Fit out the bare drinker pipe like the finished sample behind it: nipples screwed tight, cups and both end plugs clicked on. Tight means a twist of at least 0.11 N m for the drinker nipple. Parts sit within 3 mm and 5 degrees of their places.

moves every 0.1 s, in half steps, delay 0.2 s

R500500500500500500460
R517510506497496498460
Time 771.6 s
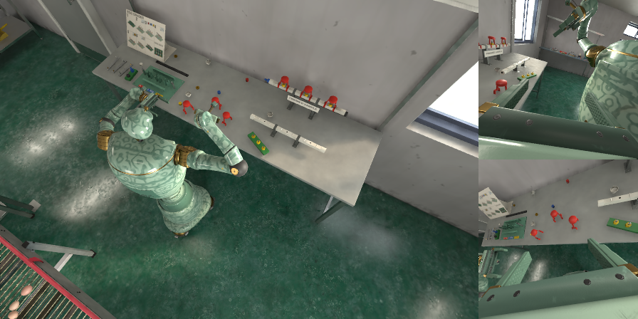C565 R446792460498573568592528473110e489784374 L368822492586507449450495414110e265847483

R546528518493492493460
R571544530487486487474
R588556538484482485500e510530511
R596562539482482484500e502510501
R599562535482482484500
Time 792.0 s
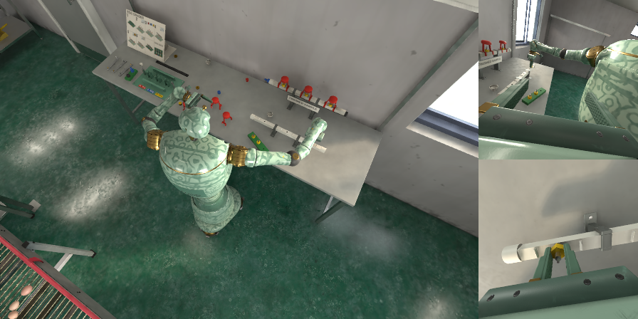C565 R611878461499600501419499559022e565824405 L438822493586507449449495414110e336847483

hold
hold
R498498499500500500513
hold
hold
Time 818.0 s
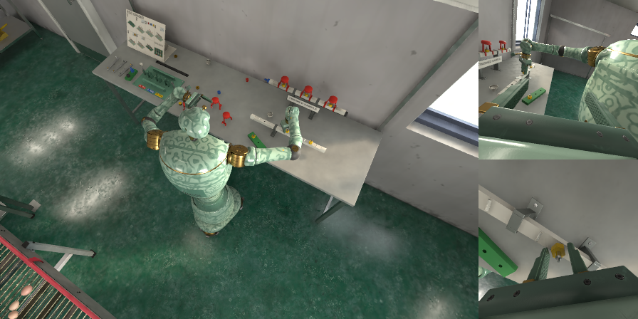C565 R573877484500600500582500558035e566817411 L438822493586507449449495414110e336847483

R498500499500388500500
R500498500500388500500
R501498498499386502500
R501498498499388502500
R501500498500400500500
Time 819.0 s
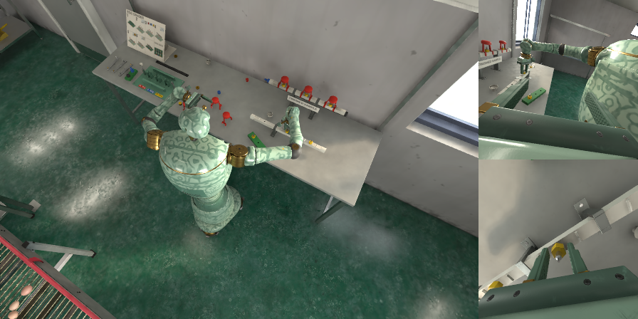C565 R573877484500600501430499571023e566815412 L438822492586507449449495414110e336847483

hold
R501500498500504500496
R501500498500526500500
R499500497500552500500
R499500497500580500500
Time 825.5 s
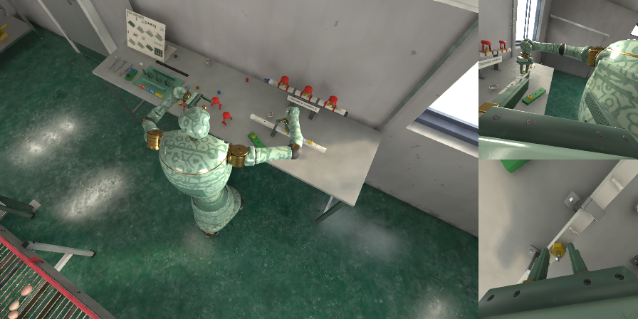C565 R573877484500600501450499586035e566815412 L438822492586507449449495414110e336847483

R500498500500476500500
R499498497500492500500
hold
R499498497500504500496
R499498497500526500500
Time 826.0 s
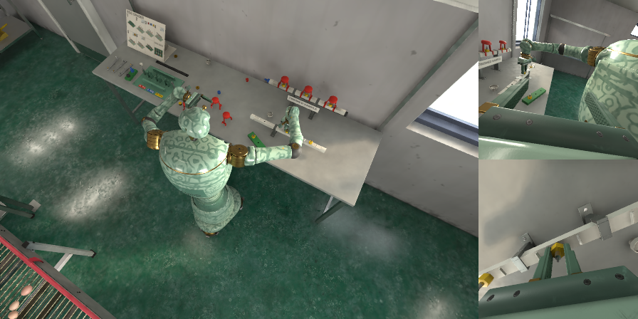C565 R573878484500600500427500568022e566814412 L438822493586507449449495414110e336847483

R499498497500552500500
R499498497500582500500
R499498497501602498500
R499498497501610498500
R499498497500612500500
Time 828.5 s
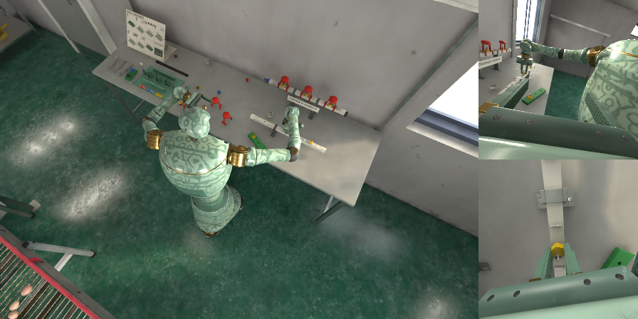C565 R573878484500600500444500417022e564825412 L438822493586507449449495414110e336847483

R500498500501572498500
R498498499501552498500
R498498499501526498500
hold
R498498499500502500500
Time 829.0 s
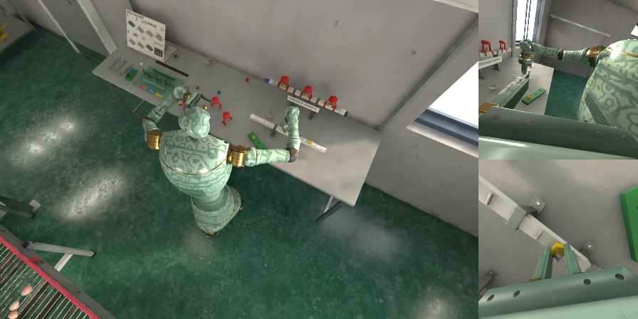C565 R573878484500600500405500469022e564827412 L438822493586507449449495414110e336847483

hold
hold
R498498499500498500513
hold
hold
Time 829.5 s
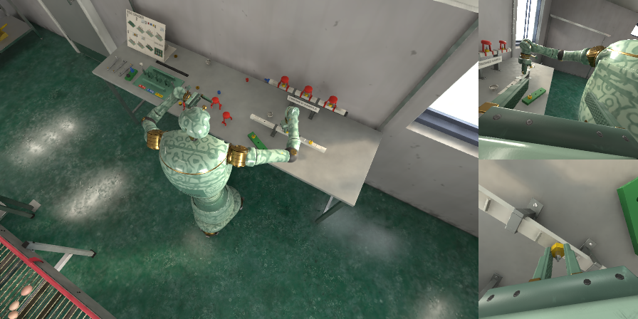C565 R573878484500600500404500471022e564827412 L438822492586507449449495414110e336847483

R501498498
R501498498500496500500
R500498500500474500500
R500500500500446500500
R501500498500416500500
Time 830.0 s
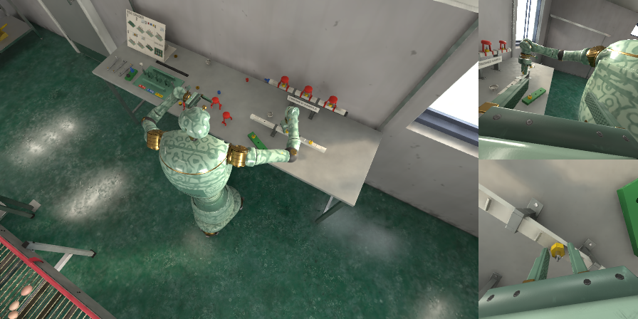C565 R572878484500600500407500463035e564827412 L438822492586507449449495414110e336847483

R501498498500394500500
R498498499500384500500
R498500499500382500500
R498500499500382500500
R501498498500380500500
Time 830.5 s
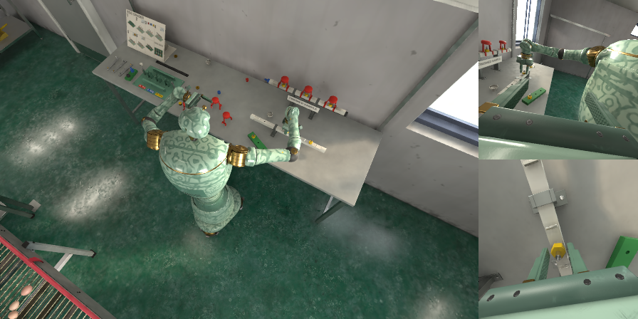C565 R572878484500600501464501407035e565823411 L438822492586507449449495414110e336847483

R500498500499380502500
R500500500500380500500
R498500499500382500500
R499498497500380500500
R501498498500380500500
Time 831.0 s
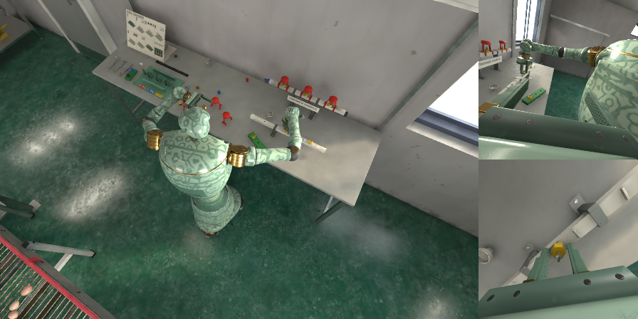C565 R572878484500600501574501433035e565820411 L438822493586507449449495414110e336847483

R501498498498382499500
R500498500498382499500
R500500500499382502500
R500500500499380502500
R501498498500382500500
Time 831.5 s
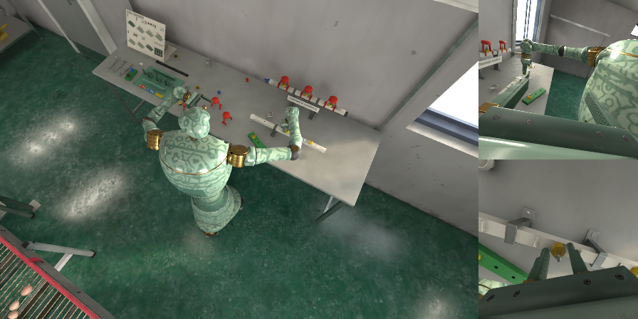C565 R573878484500600500594500534035e566818411 L438822492586507449449495414110e336847483

R499498497500394500500
R498498499500410500500
R500500500499432502500
R500500500499452502484
R500498500500474500500
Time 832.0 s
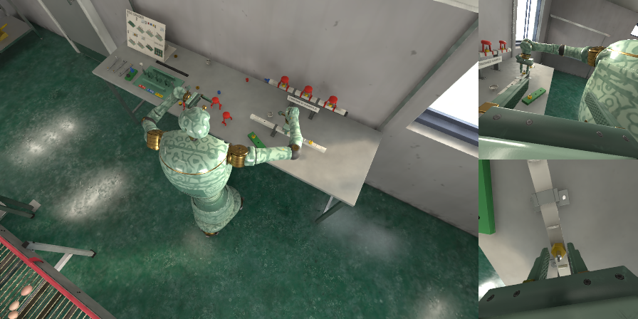C565 R573878484500600501538499592035e566816411 L438822492586507449449495414110e336847483

hold
hold
R499498497500504500496
R499498497500526500500
R498498499500552500500
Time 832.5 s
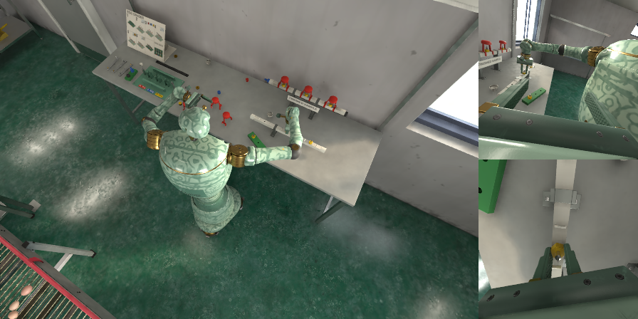C565 R573878484500600500522500597022e566816412 L438822493586507449449495414110e336847483

R498498499500582500500
R498498499501604498500
R498498499501612498500
R498498499501614498500
R498498499501614498500
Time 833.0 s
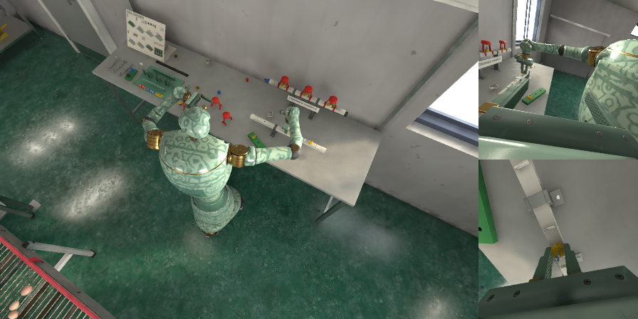C565 R573878484499600500577500563022e566817411 L438822493586507449449495414110e336847483

R498498499501614498500
R498498499501614498500
R498498499501614498500
R498498499500614500500
R500498500500616500500
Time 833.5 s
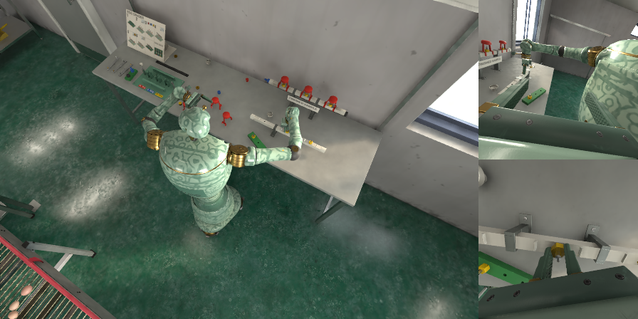C565 R573878484500600501594501465022e565819411 L438822492586507449449495414110e336847483

R500498500501614498500
R500498500501614498500
R500498500501616498500
R500498500501614498500
R500498500501616498500
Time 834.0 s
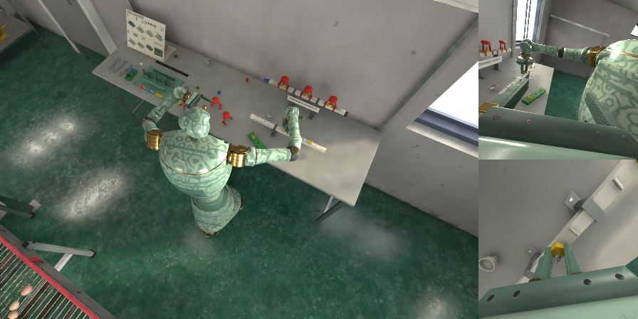C565 R573878484500600500506500400022e565822411 L438822492586507449449495414110e336847483

R500498500503614499500
R500498500503604499500
R500498500501590498500
R500498500501574498500
R498498499501560498500
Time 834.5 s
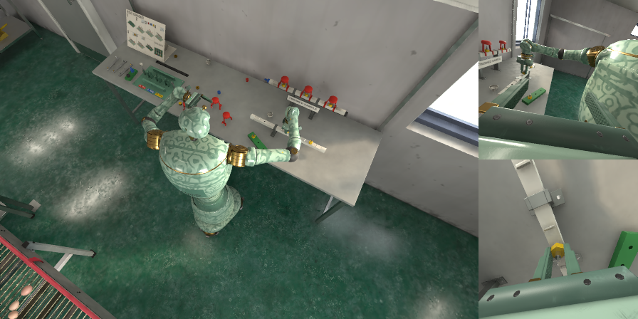C565 R573878484500600500427500432022e564825411 L438822493586507449449495414110e336847483

R498498499501544498500
R498498499500532500500
R499498497500520500500
R499498497500510500500
hold
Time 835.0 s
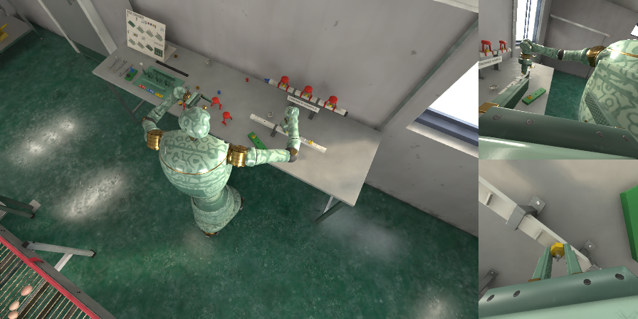C565 R573878484500600500405500468024e564827412 L438822493586507449449495414110e336847483

hold
R499498497500504500512
hold
hold
hold
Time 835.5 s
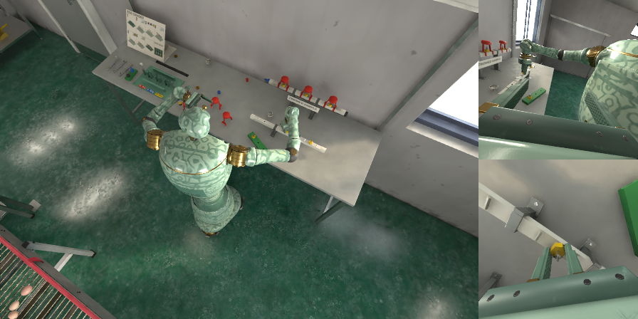C565 R573878484500600501405500470036e564827411 L438822492586507449449495414110e336847483

R500488500
R500468500
R500450500
R498440499
R498446499
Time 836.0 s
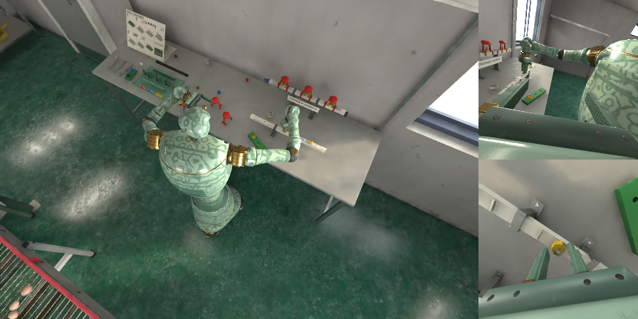C565 R573872484500600501404500471036e564824412 L438822492586507449449495414110e336847483

R500462500
R501478498
hold
hold
hold
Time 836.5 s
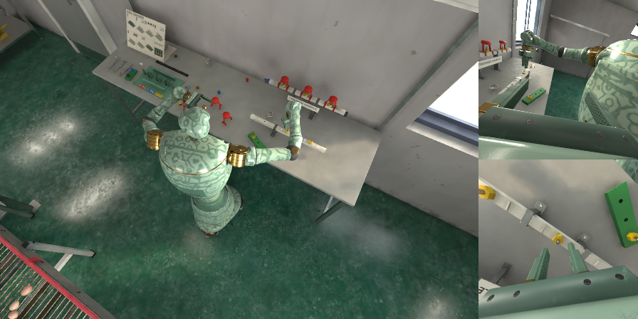C565 R573864484500600501404500471036e565821412 L438822492586507449449495414110e336847483

R479494503508474491509
R457490503516446479500
R440486504521426468500
R430486505520414465500
R423492505515408467500
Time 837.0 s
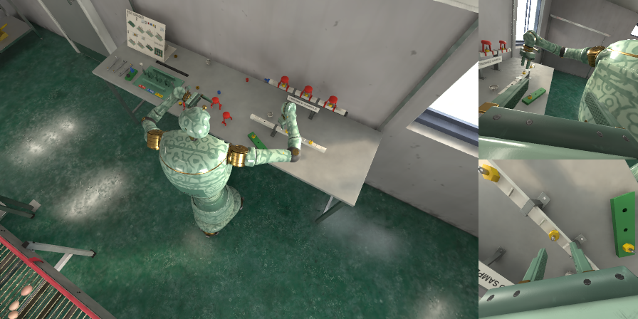C565 R565862484512599512420517442045e566819406 L438822492586507449449495414110e336847483

R420500503506406468500
R413510501494404472500
R412516500487404475500
R411524497483404479500
R411528494478404483500
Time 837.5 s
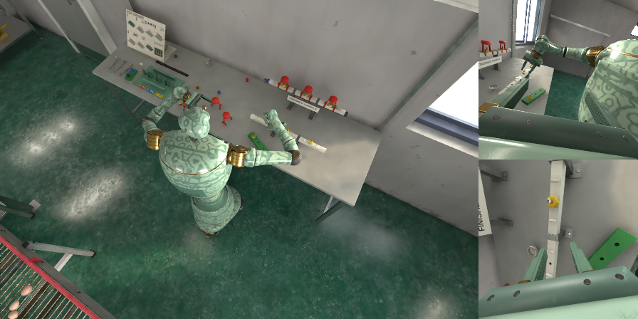C565 R544863485520593530499531405045e566819405 L438822492586507449449495414110e336847483

R412536493470406490500
R416544490463410498500
R421546489460414503500
R431542489462424507500
R451530492472446506500
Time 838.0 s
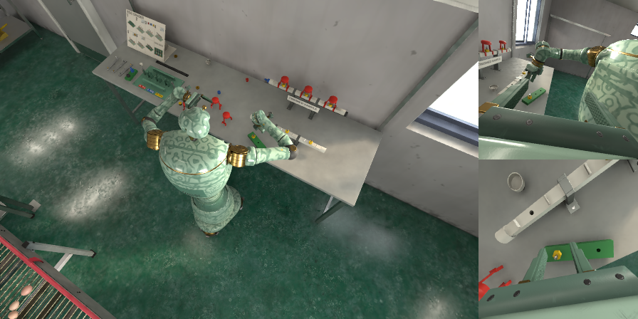C565 R521874483506599514574505433045e563826419 L438822492586507449449495414110e336847483

R471516493484468506500
R486506496492484505500
R494504498
R498502499500498500500
hold
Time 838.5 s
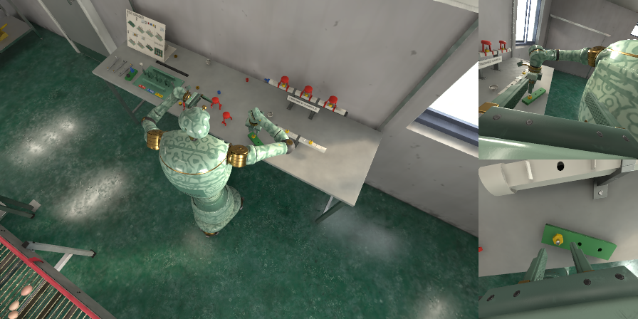C565 R513878482500600501590500457045e560828426 L438822492586507449449495414110e336847483

R500498500500500500500
hold
hold
hold
R501520498500498500500
R501542498
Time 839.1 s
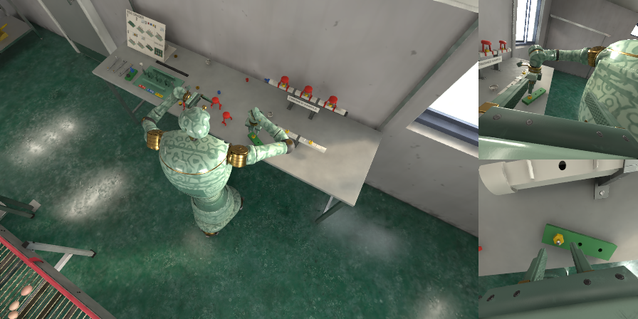C565 R513878482500600500590500457045e560828426 L438822492586507449449495414110e336847483

R500552500498498499500
R500550500
R500540500
R501530498
R498516499
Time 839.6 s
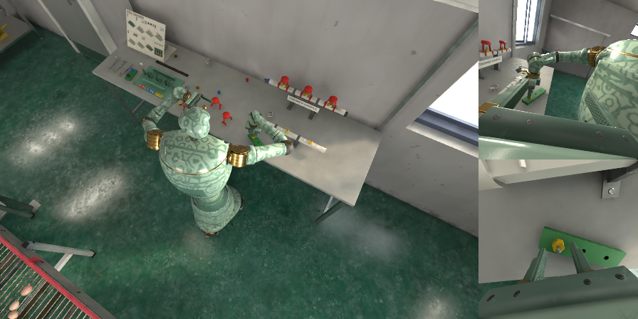C565 R514890483500600499591500459045e558833426 L438822493586507449449495414110e336847483

R498506499502500501474
R500502500
hold
hold
hold
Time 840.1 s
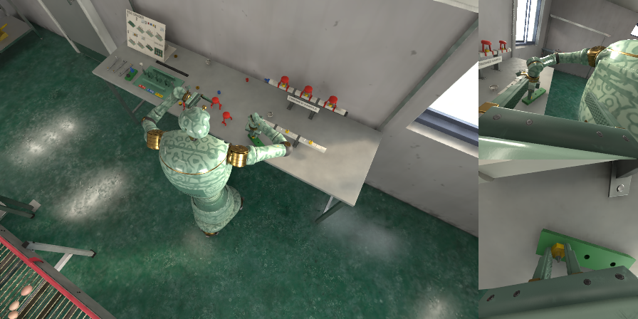C565 R514893483500600500591500459022e558834425 L438822492586507449449495414110e336847483

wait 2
R501480498
R500458500500498500500
R502440504500492500500
R506432509498482499500
R515430517497458501500
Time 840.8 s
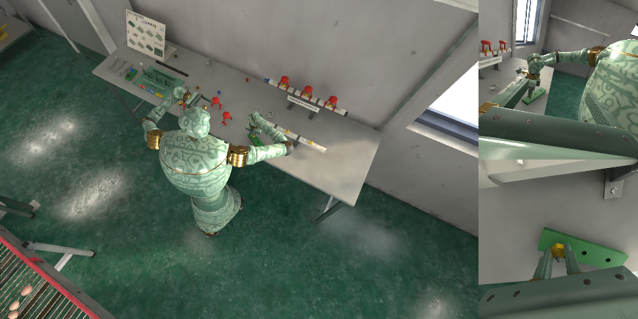C565 R514883483500600500593500462022e559830426 L438822492586507449449495414110e336847483

R523432527499434502500
R532438535500414500500
R537446543500400500500
R539458547500394500500
R539470547500392500500
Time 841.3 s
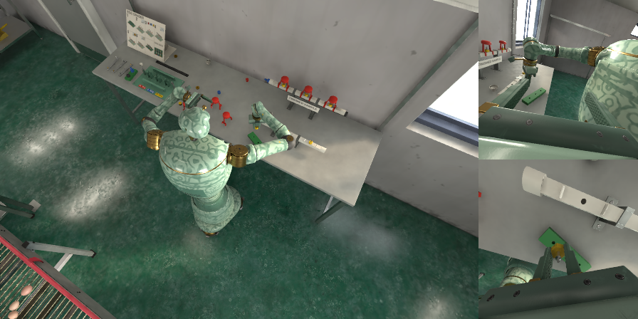C565 R520868490500600499598501522022e560818430 L438822492586507449449495414110e336847483

R538484544500390500500
R538494544500392500500
R537504543503400499500
R533510538502410501500
R524510525500434500500
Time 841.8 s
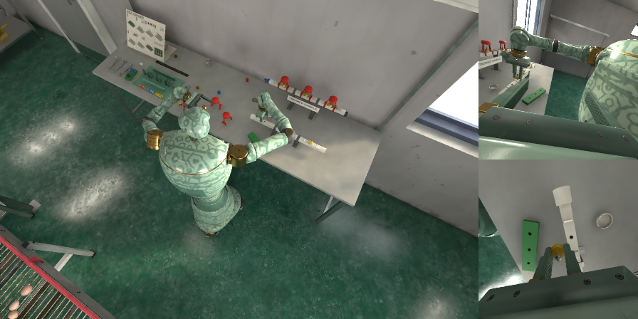C565 R530865502500600500537501593022e559811436 L438822492586507449449495414110e336847483

R515506514501460498500
R506502506501480498500
R501500503500490500500
R500500500
hold
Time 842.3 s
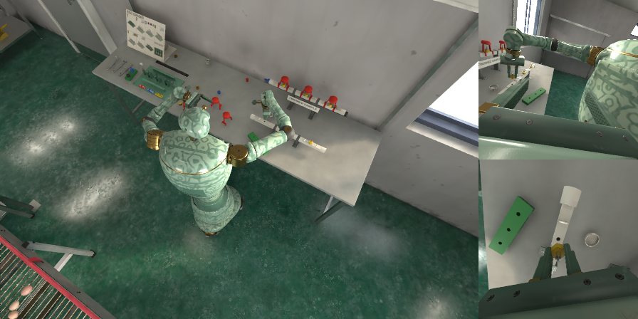C565 R534866507500600500502500600022e558810438 L438822492586507449449495414110e336847483

hold
hold
R498518499
R498536499
R500540500502498501500
R501532498
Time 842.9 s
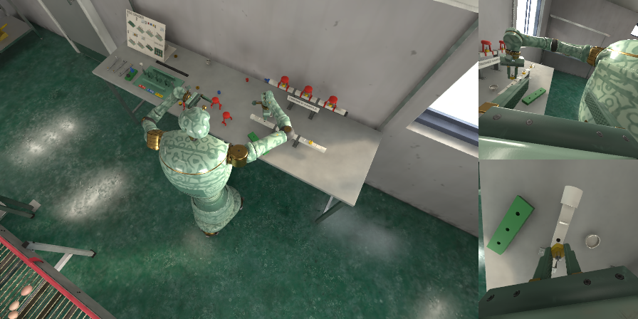C565 R534871507500600500502500600022e557812438 L438822493586507449449495414110e336847483

R499522497
R498518499
R498514499
R500510500
R501504498
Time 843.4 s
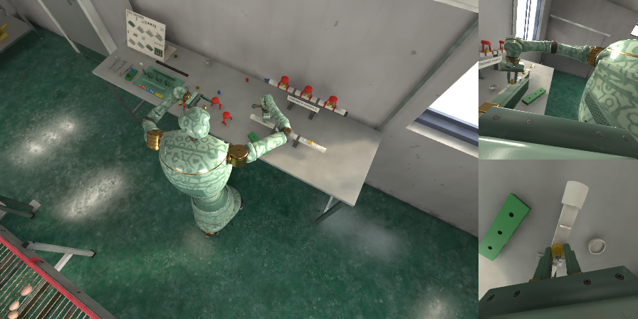C565 R534877507500600500501500600022e557815438 L438822493586507449449495414110e336847483

hold
hold
R501504498500526500500
R498504499500554500500e497516501
R498504499500582500500
R498504499499600502500
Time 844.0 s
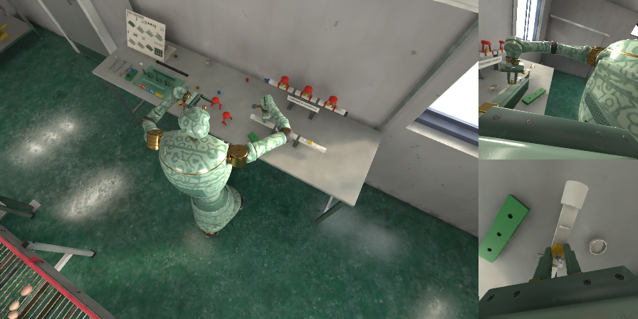C565 R534877507500600500520500598022e557816438 L438822492586507449449495414110e336847483

R498504499500610500500
R498504499500614500500
R498504499500614500500
R498504499500612500500
R498504499500614500500
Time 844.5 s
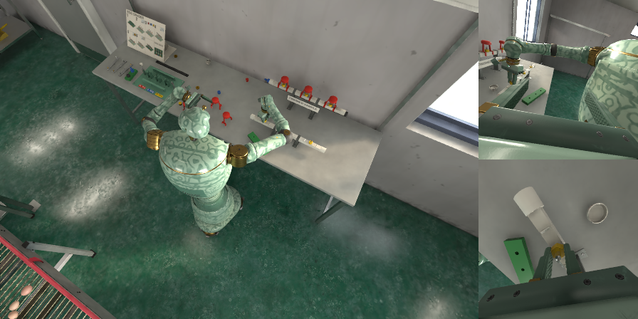C565 R534877507499600500587501549022e556820437 L438822492586507449449495414110e336847483

R497504501500614500500
R497502501500614500500
R497502501500614500500e493528500
R497502501500614500500
R497502501500612500500
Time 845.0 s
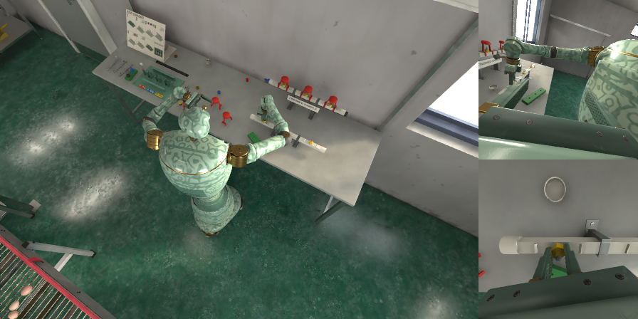C565 R534877507499600500587501451022e555826437 L438822492586507449449495414110e336847483

R497502501500612500500e494510501
R497502501500614500500e499500502
R497502501500614500500
R497502501500614500500e499502502
R497504501500612500500e499498502
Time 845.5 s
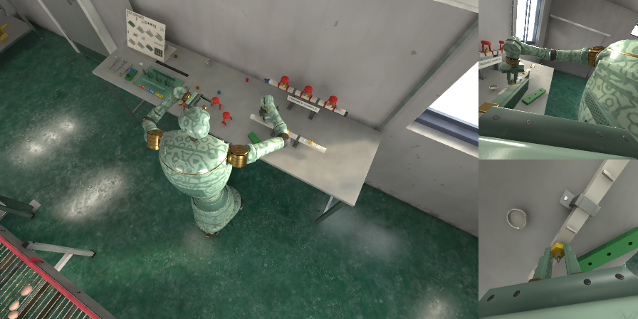C565 R534877507499600500493500400022e554828437 L438822492586507449449495414110e336847483

R497504501500610500500e499500502
R497504501500604500500e499500502
R497504501500592500500
R497502501500572500500
R497502501500552500500
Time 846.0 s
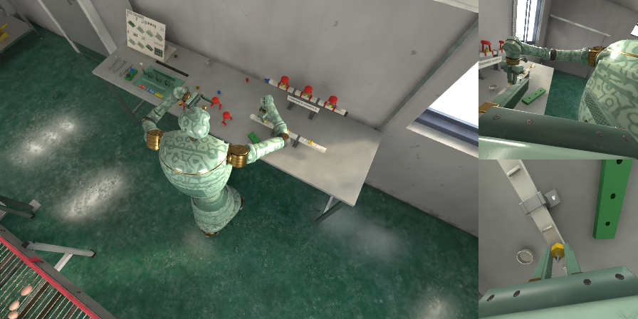C565 R534877507500600500419500442022e554828437 L438822492586507449449495414110e336847483

R497502501500528500500
hold
hold
R497502501500500500513
hold
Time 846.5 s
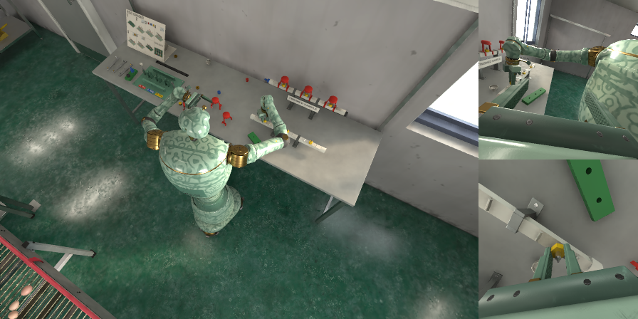C565 R534877506500600500405500470022e554829437 L438822492586507449449495414110e336847483

hold
R500500500
R501498498502496501500
R501496498500476500500
R499494497500450500500
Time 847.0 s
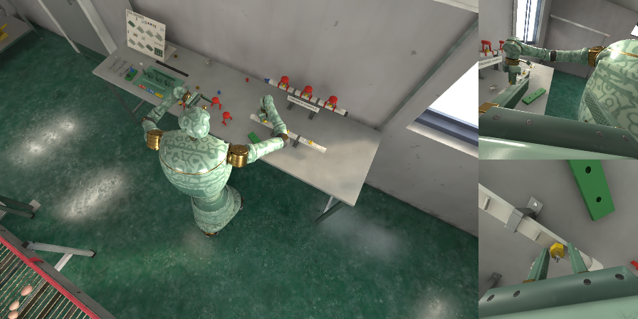C565 R534878507499600500405500469035e554830437 L438822492586507449449495414110e336847483

R498496499500420500500
R499498497500398500500
R500498500500388500500
R500500500500388500500
R500500500500386500500
